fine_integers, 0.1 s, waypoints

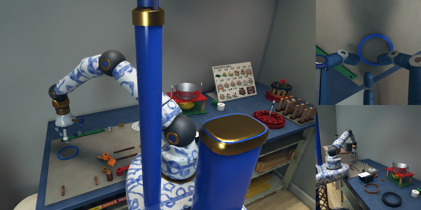R 471 382 90, 0 0 -100, -34 94 0, 34, tips 0 -25 133, 21 12 133, -21 12 132. Base. Camera -411 282 686, 81 -34 -47, -39 -92 0
47131,38193,9037,5381,-30951,6,3365,0,-2505,13280,2149,1243,13259,-2134,1226,13249,0,0,0

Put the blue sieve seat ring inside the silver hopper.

45198,45065,6204,5418,-30993,-4,3376,0,-2433,13246,2177,1259,13347,-2103,1270,13242,-1,47,2
